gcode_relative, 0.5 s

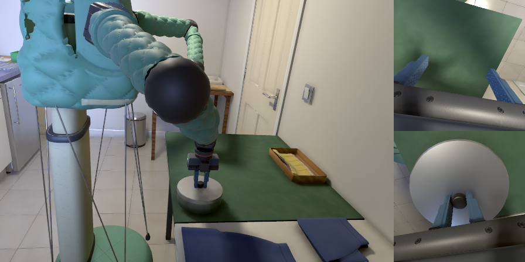R 420 -335 73, 1 0 -100, 100 0 1, 25. L 439 174 213, 0 0 -100, 0 100 0, 108. Base. Camera 226 -1238 646, 16 92 -36, 99 -14 9

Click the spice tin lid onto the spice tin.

T1 G91 G1 X0.4 Y0.2 Z-7.6 A0.0 B0.0 C0.0 S0.0
